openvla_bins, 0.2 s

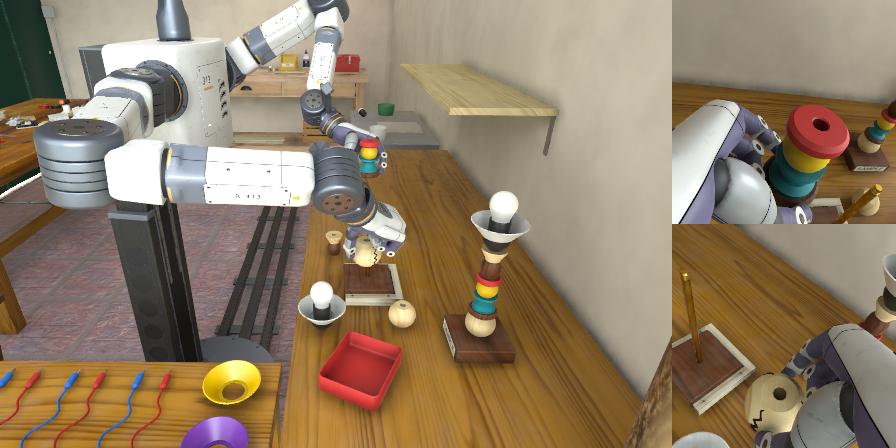R 58 45 777, -16 68 72, 91 -18 37, 33, tips 15 13 124, 14 78 126, 7 45 62, -10 43 56, -22 42 51. L 76 -126 1014, 12 91 -39, -99 7 -15, 30, tips 14 -15 124, 14 -77 125, 7 -45 63, -10 -43 56, -22 -42 51. Base. Camera 588, 1 -89 -45

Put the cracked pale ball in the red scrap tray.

124 159 107 126 122 125 47 128 128 128 128 128 128 128 128 128 128 128 128 128 128 128 128 128 128 128 128 128 40 128 128 128 128 128 128 128 128 128 128 128 128 128 128 128 128 128 128
